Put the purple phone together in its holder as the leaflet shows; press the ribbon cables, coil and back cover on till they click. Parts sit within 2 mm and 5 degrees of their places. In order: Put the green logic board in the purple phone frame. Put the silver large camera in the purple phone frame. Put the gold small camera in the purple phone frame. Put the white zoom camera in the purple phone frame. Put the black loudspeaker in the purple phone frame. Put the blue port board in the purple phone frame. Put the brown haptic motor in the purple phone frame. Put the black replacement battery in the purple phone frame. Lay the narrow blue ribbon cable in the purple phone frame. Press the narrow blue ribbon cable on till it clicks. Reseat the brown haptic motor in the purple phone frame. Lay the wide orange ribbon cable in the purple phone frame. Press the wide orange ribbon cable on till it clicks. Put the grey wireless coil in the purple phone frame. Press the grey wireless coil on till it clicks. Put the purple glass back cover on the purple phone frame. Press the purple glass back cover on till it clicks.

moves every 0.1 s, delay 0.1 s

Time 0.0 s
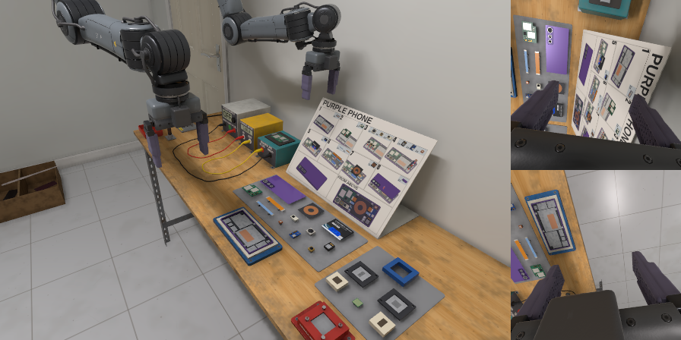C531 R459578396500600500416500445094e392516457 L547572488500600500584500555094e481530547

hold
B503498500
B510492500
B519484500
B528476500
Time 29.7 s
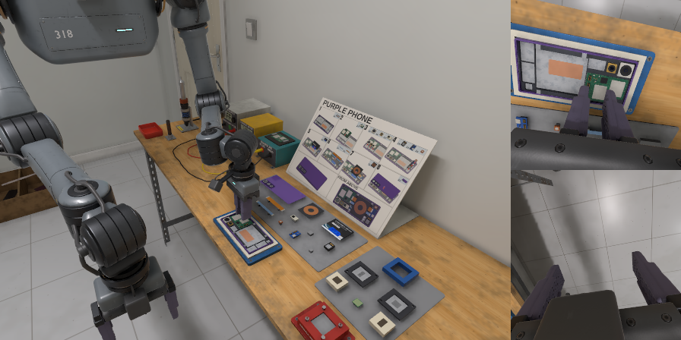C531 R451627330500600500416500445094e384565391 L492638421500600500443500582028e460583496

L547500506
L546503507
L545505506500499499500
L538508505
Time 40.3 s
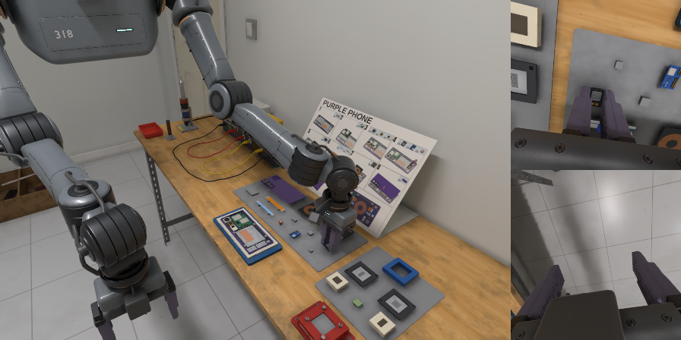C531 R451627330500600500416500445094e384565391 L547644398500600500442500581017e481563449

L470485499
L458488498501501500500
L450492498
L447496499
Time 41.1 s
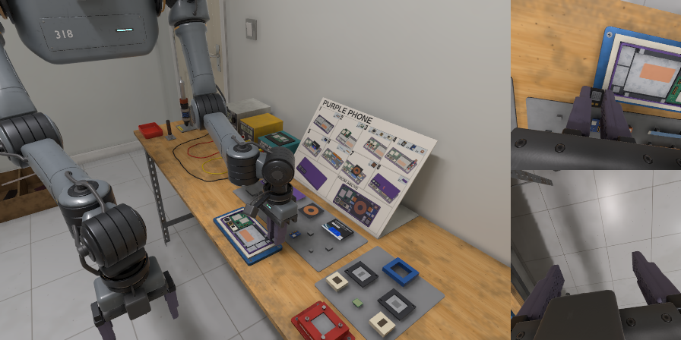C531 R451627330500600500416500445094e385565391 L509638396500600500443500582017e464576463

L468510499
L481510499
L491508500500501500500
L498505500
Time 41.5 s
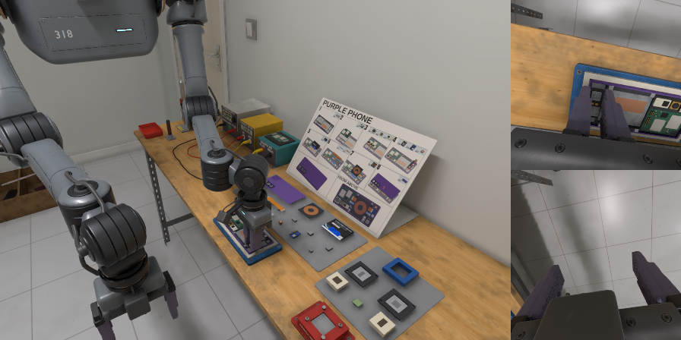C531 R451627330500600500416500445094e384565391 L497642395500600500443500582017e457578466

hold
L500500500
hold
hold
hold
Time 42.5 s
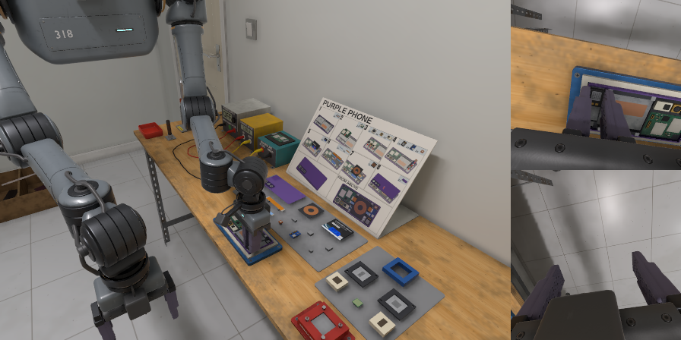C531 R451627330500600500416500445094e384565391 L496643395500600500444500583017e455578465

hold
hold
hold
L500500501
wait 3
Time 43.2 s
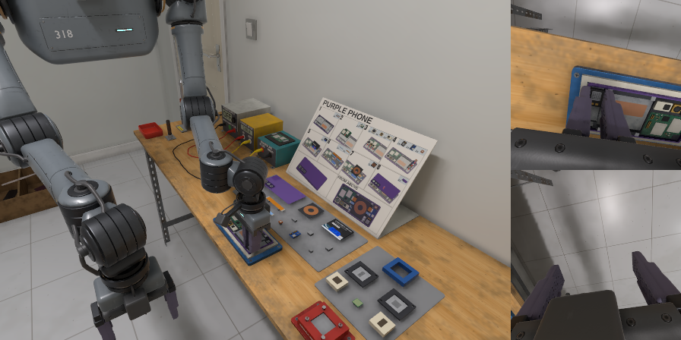C531 R451627330500600500416500445094e384565391 L496643395500600500444500583017e455578465

hold
hold
hold
L500500500500500500510
L500500500500500500506
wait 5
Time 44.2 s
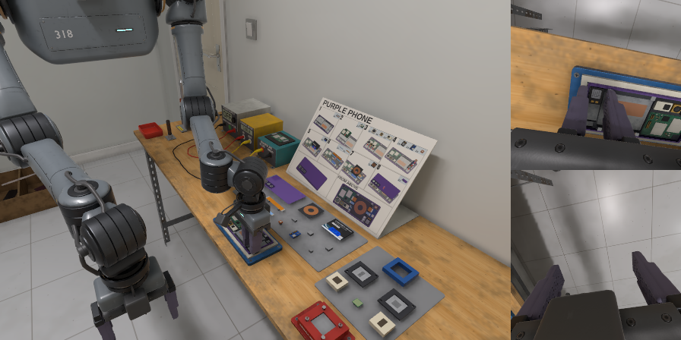C531 R451627330500600500416500445094e384565391 L496643395500600500444500583023e455578465

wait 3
L502495501
L505490502500500500507
L514487506
L523487511500499500500
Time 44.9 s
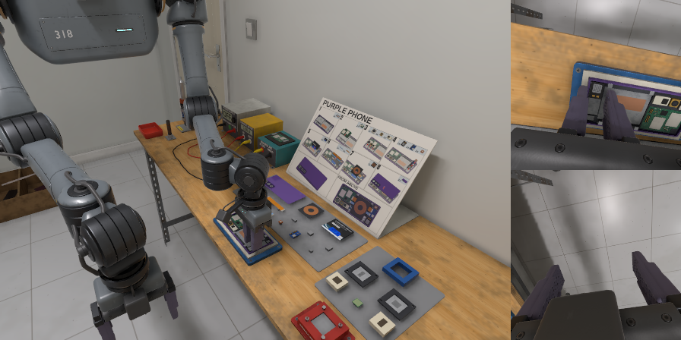C531 R451627330500600500416500445094e384565391 L498640396500600500444500583023e457579466

L531490515
L536495518
L538501519
L538505518500499500500
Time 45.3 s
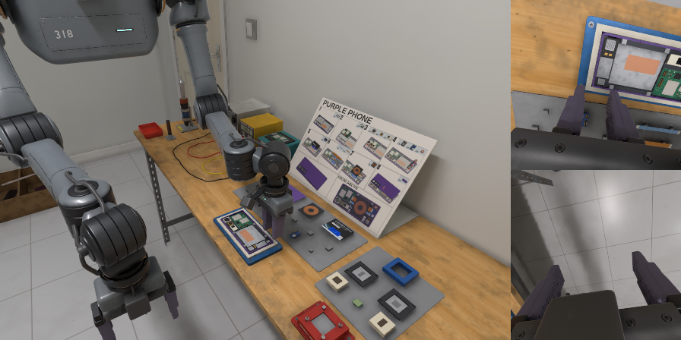C531 R451627330500600500416500445094e384565391 L512637404500600500443500582030e464579470

L532508515
L525510511
L514510507
L506508503
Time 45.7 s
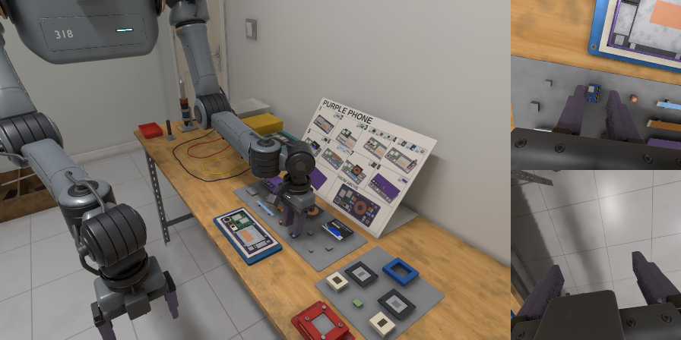C531 R451627330500600500416500445094e384565391 L525641410500600500443500582030e466578468

hold
L501501500
hold
hold
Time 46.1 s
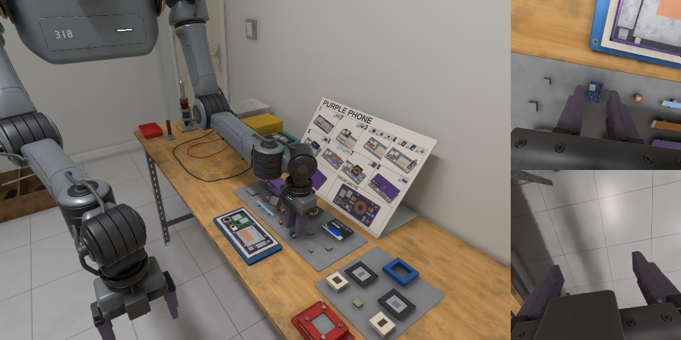C531 R451627330500600500416500445094e384565391 L526642411500600500443500582030e465578467

hold
L500503499500499500500
L500507499
L499508499
L499507500
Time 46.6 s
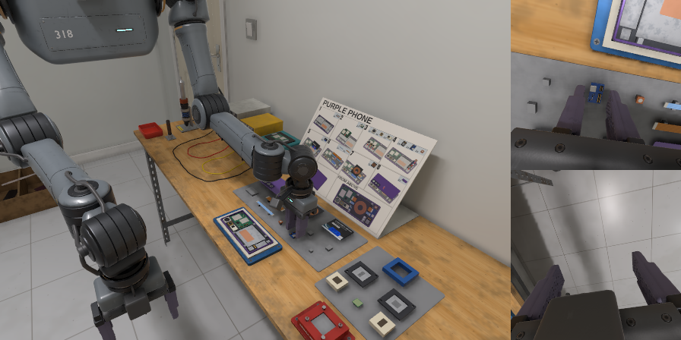C531 R451627330500600500416500445094e384565391 L526644410500600500442500581030e464577466

L500504500
hold
hold
L500500500500500500484
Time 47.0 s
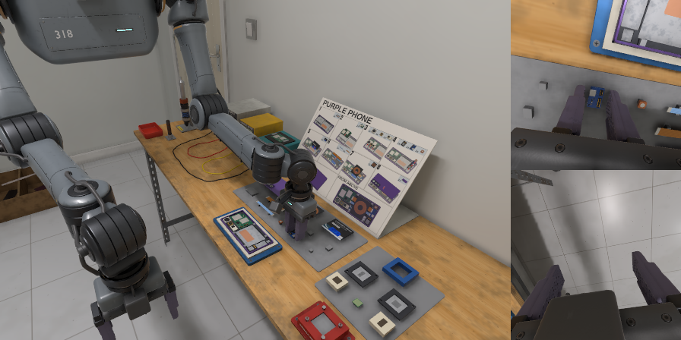C531 R451627330500600500416500445094e384565391 L526646410500600500442500581030e463577465

hold
hold
hold
hold
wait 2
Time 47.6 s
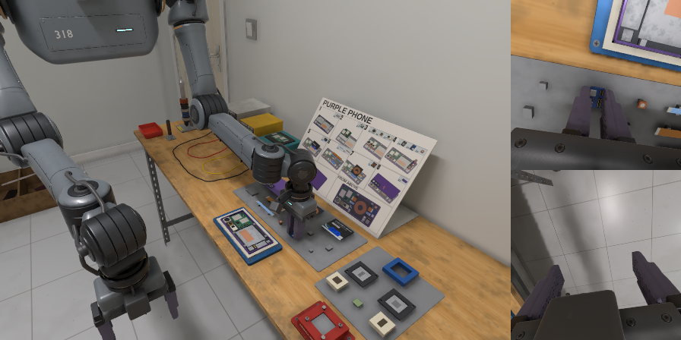C531 R451627330500600500416500445094e384565391 L526646410500600500442500581017e463577465

L500500500500500500496
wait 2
L500494500
L497488498
L487484494
L475482490500501500500
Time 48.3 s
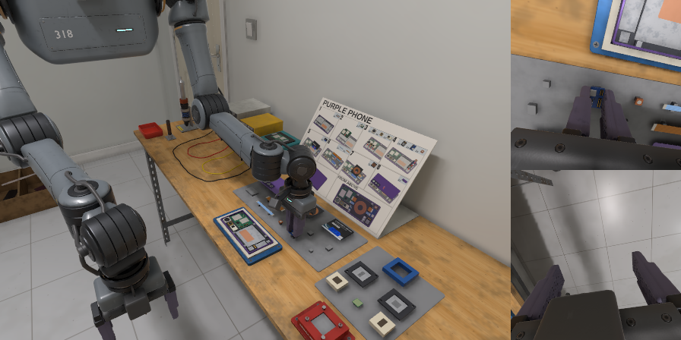C531 R451627330500600500416500445094e384565391 L525642409500600500442500581017e464577467

L463488485
L457496482500501501500
L462505483
L472511488500501500500
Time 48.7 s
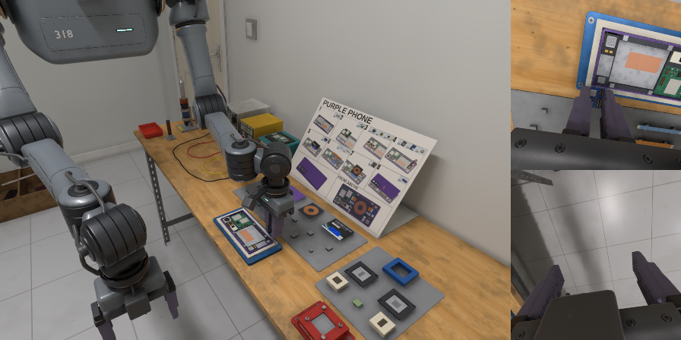C531 R451627330500600500416500445094e384565391 L509638402500600500443500582017e463579470

L483511493
L493509497
L499505499
hold
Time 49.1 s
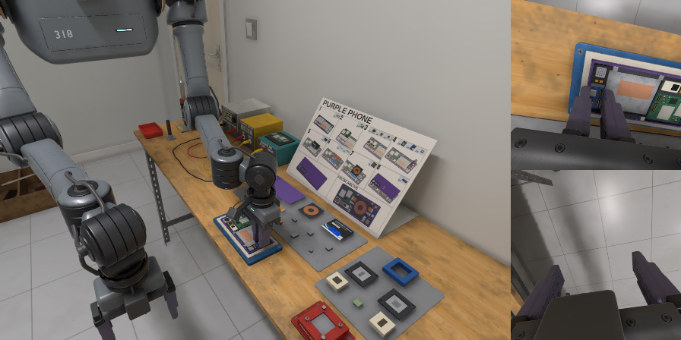C531 R451627330500600500416500445094e384565391 L502643399500600500444500583017e457579467

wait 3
L501501500
L501502501
L500502500
L500501500
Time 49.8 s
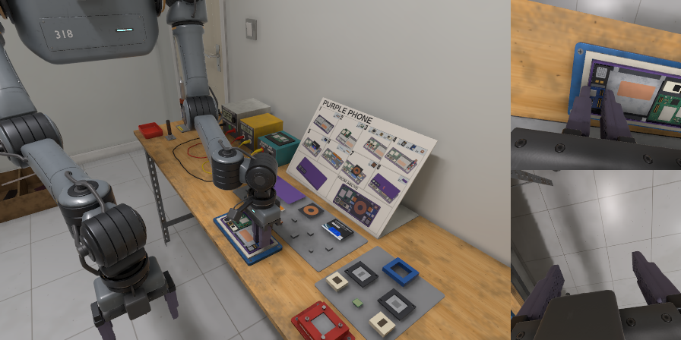C531 R451627330500600500416500445094e384565391 L503643399500600500444500583017e457579467

hold
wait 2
L500500500500500500510
L500500500500500500506
hold
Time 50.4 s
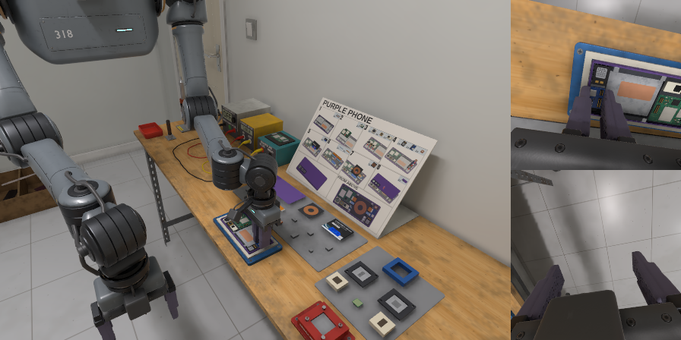C531 R451627330500600500416500445094e384565391 L503644399500600500444500583017e456579467

hold
hold
hold
hold
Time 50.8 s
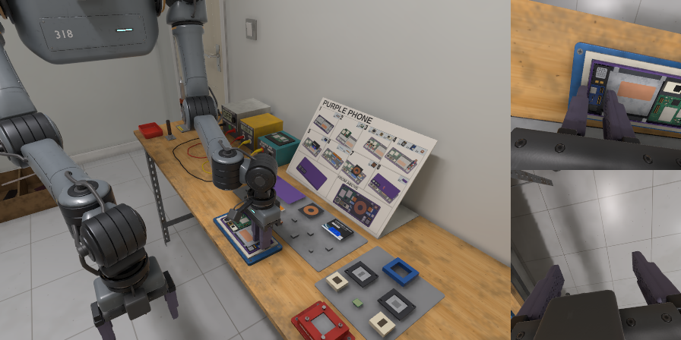C531 R451627330500600500416500445094e384565391 L503644399500600500444500583023e456579467

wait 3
L500497500
L500495500500500500477
L500497500
hold
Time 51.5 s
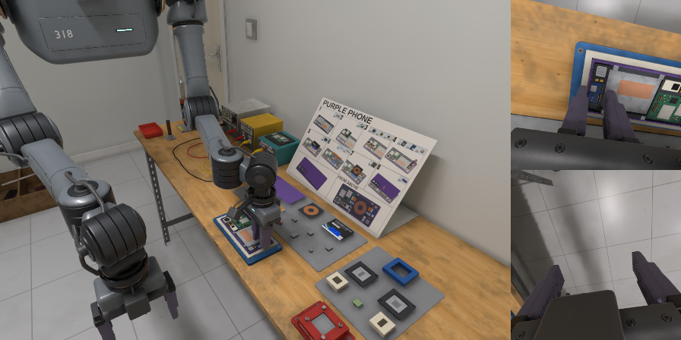C531 R451627330500600500416500445094e384565391 L503642399500600500444500583023e457579467

L498500500
L499501500
L500503500
L500504500
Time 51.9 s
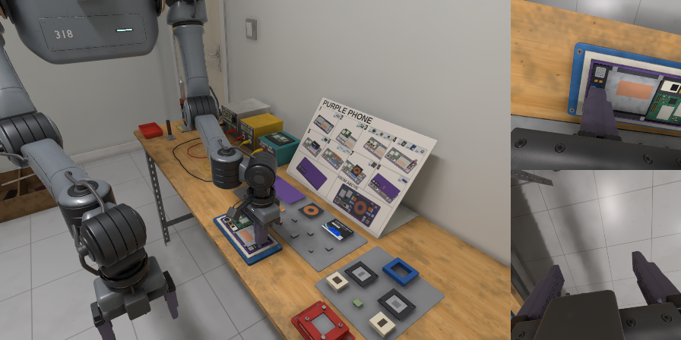C531 R451627330500600500416500445094e384565391 L502643399500600500444500583000e457579467

L500503500
L500503500
hold
L501500501
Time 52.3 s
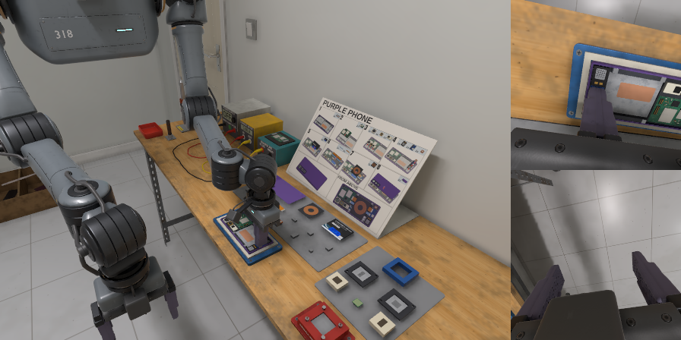C531 R451627330500600500416500445094e384565391 L502644399500600500444500583000e456579467

L502500501
hold
L500501500
L500502500
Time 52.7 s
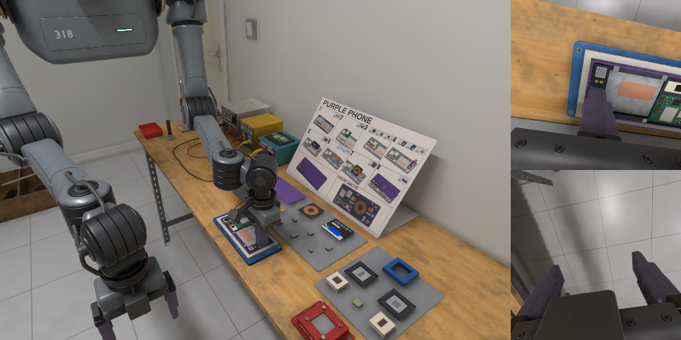C531 R451627330500600500416500445094e384565391 L503644400500600500444500583000e456579467

hold
hold
L500498500
L500494500500500500526
L500494499
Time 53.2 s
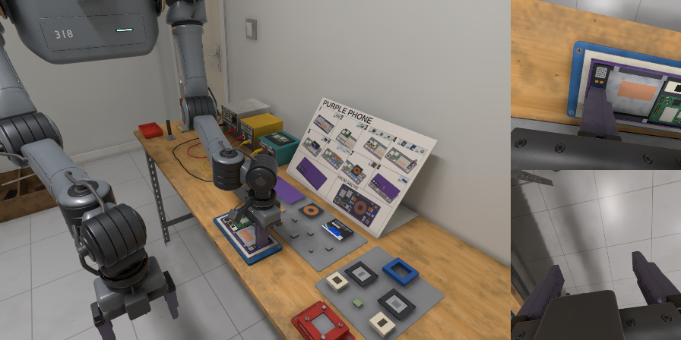C531 R451627330500600500416500445094e384565391 L503644400500600500444500583000e456579467

L500496499
hold
hold
hold
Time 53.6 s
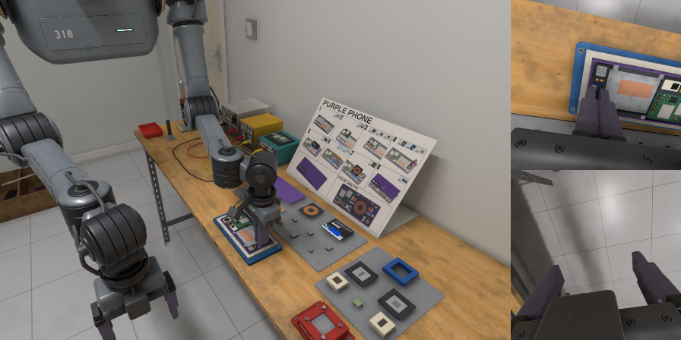C531 R451627330500600500416500445094e384565391 L503642399500600500444500583012e458579467

hold
hold
L500497500
L500495500500500500474
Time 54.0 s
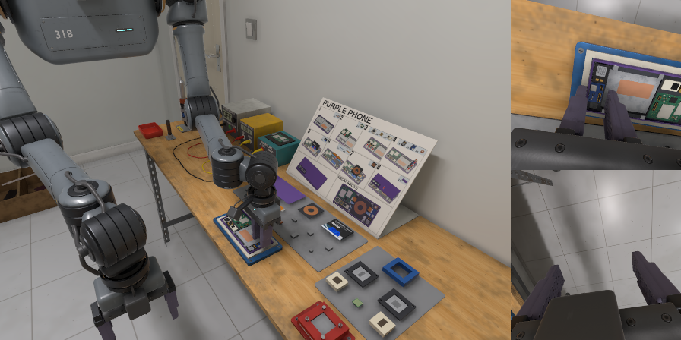C531 R451627330500600500416500445094e384565391 L503642399500600500444500583026e458579467

L501499501
L501505501
L500505501
L500502500
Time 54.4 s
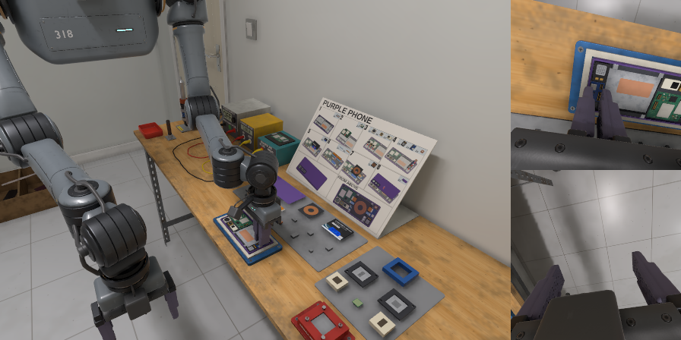C531 R451627330500600500416500445094e384565391 L503642400500600500444500583003e458579468

L500502500
L500504500
L500504500
L500503500
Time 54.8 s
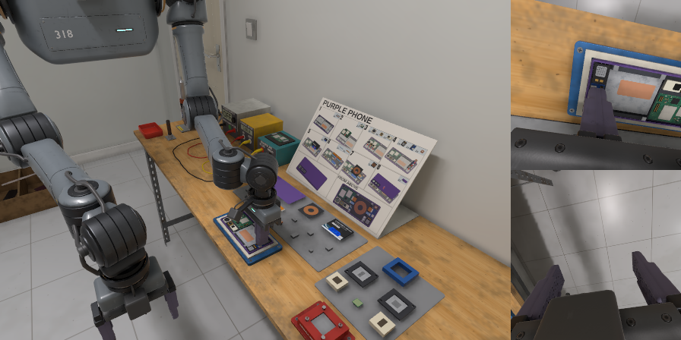C531 R451627330500600500416500445094e384565391 L503644400500600500444500583000e457579467

hold
L499500499
L498500499
hold
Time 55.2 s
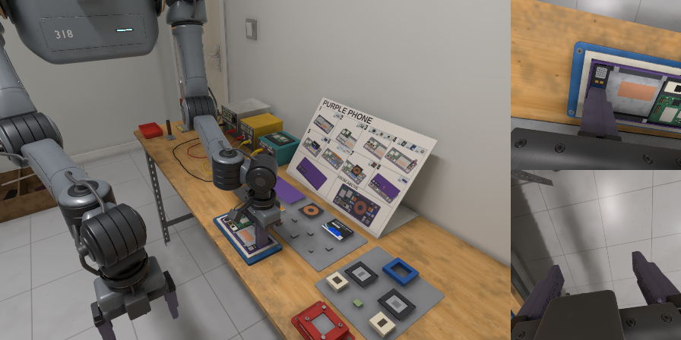C531 R451627330500600500416500445094e384565391 L503644399500600500444500583000e456579467

L499501500
L500502500
L500502500
hold
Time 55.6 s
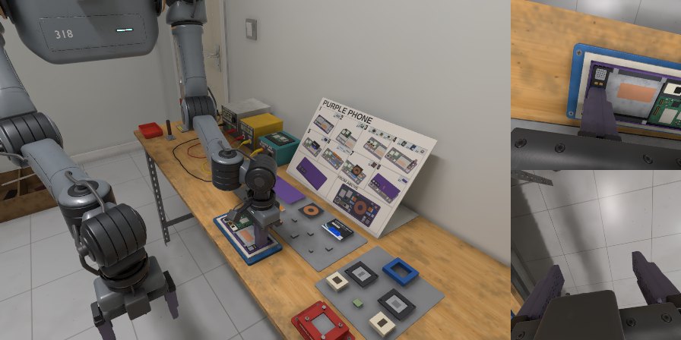C531 R451627330500600500416500445094e384565391 L502644399500600500444500583000e456579466

L500498500
L500494500500500500526
L501494500
L502496500
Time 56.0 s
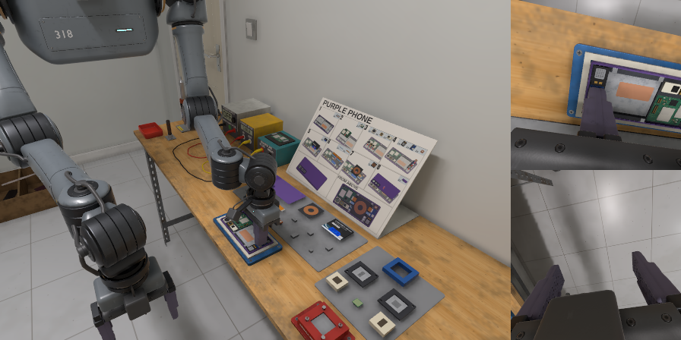C531 R451627330500600500416500445094e384565391 L502643399500600500444500583000e456579467

L501498500
hold
hold
hold
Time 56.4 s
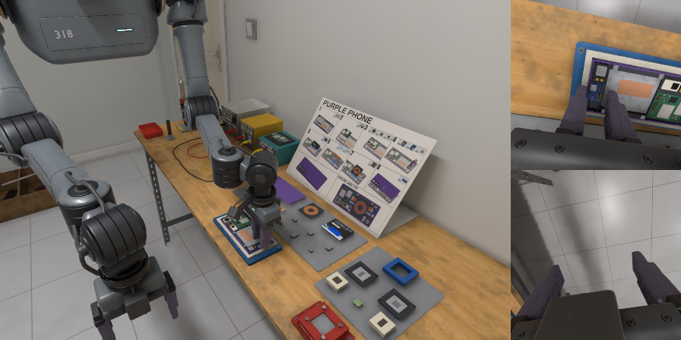C531 R451627330500600500416500445094e384565391 L503642399500600500444500583026e458579467

hold
L501494501
L503489505500500500496
L510487515
L517489525
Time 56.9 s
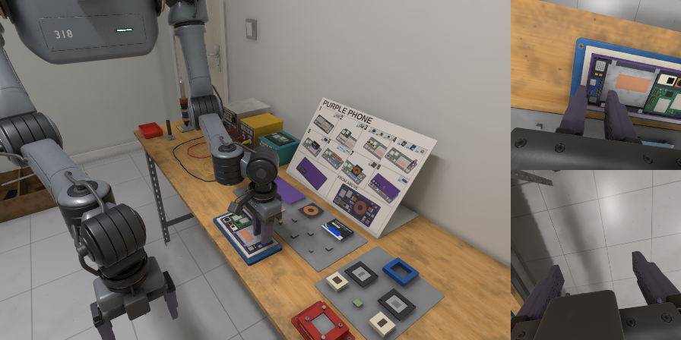C531 R451627330500600500416500445094e384565391 L504639401500600500444500583026e460579469

L522495535
L525503539
L522510534
L516513525500499500500
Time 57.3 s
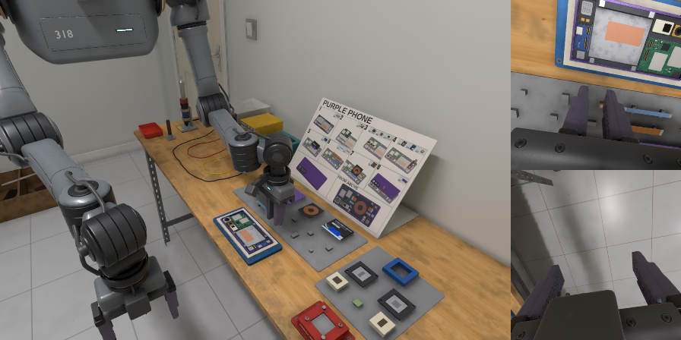C531 R451627330500600500416500445094e385565391 L513638417500600500444500583022e464581481

L509512514
L505509507
L502505502
L500502500
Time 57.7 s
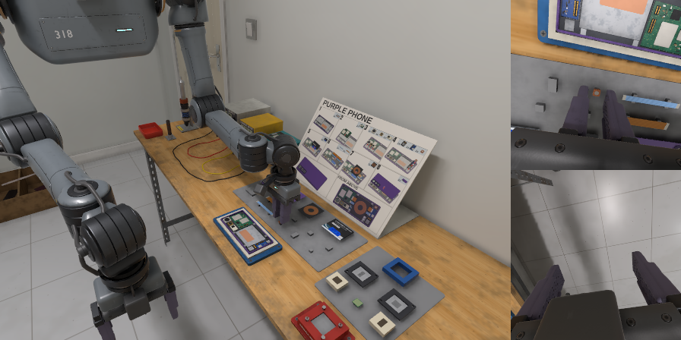C531 R451627330500600500416500445094e384565391 L517643423500600499443500582022e460582481

hold
hold
hold
L500503500
L499506500
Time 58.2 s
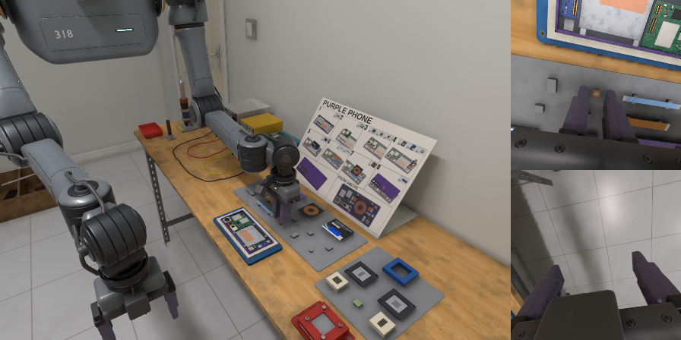C531 R451627330500600500416500445094e384565391 L517643423500600500443500582022e459582481

L499506500
L500505500
L500503500
hold
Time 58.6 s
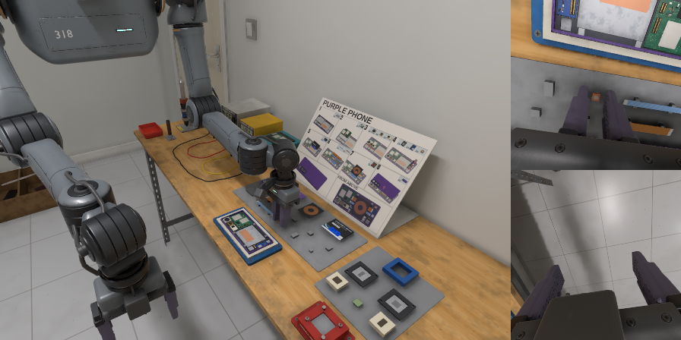C531 R451627330500600500416500445094e384565391 L517645423500600500443500582022e457582479

L500500500501501500500
L500500500501501500486
L501500500500500500500
hold
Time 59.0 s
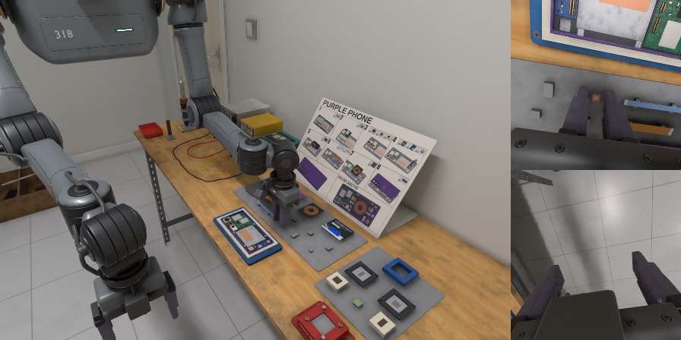C531 R451627330500600500416500445094e384565391 L517646422500600500444500583022e457582479

hold
hold
hold
L499495499500500500497
L498490497
